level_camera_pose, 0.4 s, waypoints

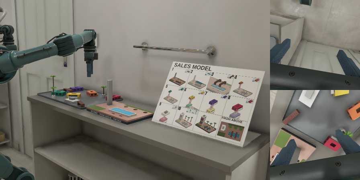R -244 245 1582, 1 100 -1, -4 1 100, 93. L -783 230 1812, 0 100 0, -74 0 68, 110. Base. Camera 1216, 0 21 98, 100 -2 0
R439561646501600499496501600093 L304558703500600500426500568110 B500500500

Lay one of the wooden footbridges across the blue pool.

R418571674500600500462500592093
